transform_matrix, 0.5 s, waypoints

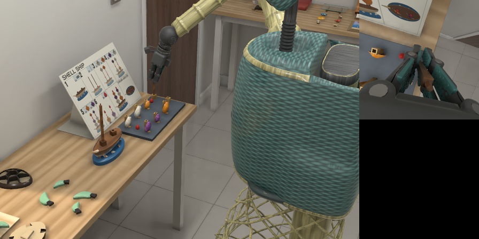R 724 -409 126, 33 1 -94, 1 -100 -1, 7. Base. Camera -231 1483 1134, 34 -79 -50, -91 -41 2
matrix: 0.945 0.006 0.328 0.724 0.003 -1.000 0.008 -0.409 0.328 -0.006 -0.945 0.126; gripper: 0.007
base: 0.000 0.000 0.000

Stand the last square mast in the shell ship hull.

matrix: 0.952 -0.087 0.292 0.717 -0.102 -0.994 0.037 -0.369 0.287 -0.065 -0.956 0.186; gripper: 0.000
